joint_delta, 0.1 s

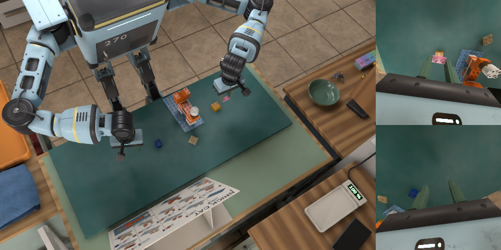R joints 101 42 -87 105 -99 88 -94, 480 -193 897, -1 1 -100, -40 -92 0, 49. L joints 105 48 -84 107 -95 92 -125, 480 237 941, 0 1 -100, -7 -100 -1, 31. Torso joints 439. Base. Camera 981 -294 2019, -38 27 -88, 51 86 4

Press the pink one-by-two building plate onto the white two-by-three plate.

L507478512583519521620488 B500500500
